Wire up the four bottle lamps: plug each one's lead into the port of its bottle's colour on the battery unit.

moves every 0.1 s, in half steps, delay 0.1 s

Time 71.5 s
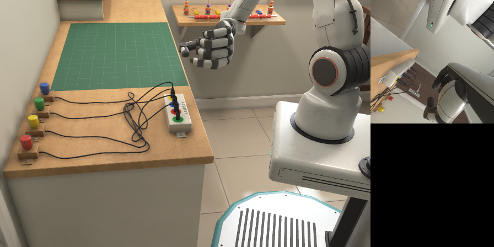C535 R505604477413498451549500413014t524541655i525592657m508562605r486557594l469556584e577517485

done
